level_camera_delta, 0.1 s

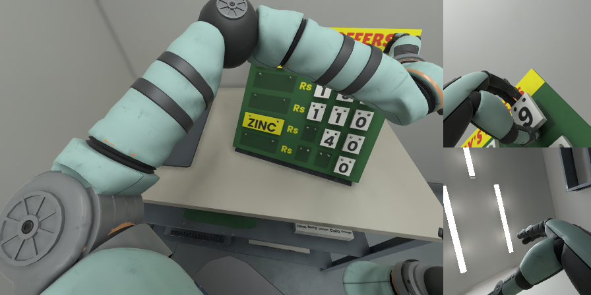R 222 167 12, -25 -89 39, 73 -44 -52, 81, tips 13 -10 103, 18 89 104, 3 90 105. L 360 212 405, 31 63 71, -28 77 -57, 43, tips 13 -9 105, 18 -64 105, 4 -64 106. Base. Head 39 42. Camera 482, -8 75 65, 99 10 0

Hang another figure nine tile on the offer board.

R500500500500500500500t500500500i500500500m500500500 L502503504500500500485t502480497i499513498m500509497 B500500500
